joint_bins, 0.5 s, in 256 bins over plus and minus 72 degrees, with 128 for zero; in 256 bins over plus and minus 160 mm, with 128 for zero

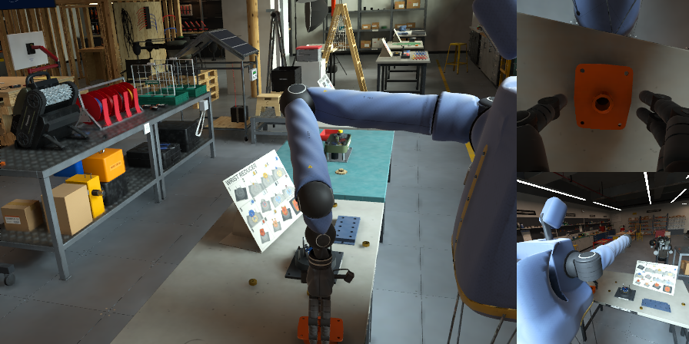R joints 95 9 -113 123 -69 -7 103, 496 82 58, 1 0 -100, -16 99 0, 115, tips 0 -69 176, 15 68 178, -15 68 178. Torso joints 772. Base. Camera 282 1134 871, 31 -89 -33, -95 -31 -5

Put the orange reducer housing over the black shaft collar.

126 127 125 126 130 125 126 193 128 128 128 128 128 128 128 128 128 128 128 128 128
